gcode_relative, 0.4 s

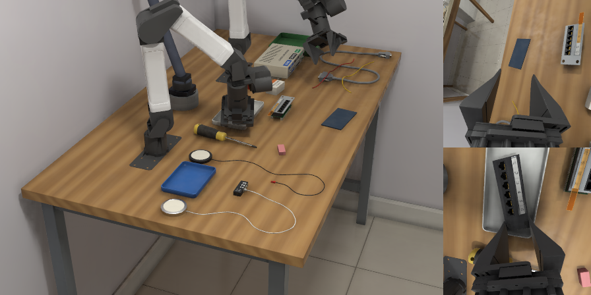R 218 -69 37, -14 37 -92, 94 33 -1, 43. L 404 186 150, 46 -62 -64, -82 -2 -57, 60. Camera 860 -1698 929, -34 80 -50, 92 39 -2

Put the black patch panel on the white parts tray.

T1 G91 G1 X1.5 Y3.0 Z-0.5 A1.1 B-0.4 C0.1 S33.3
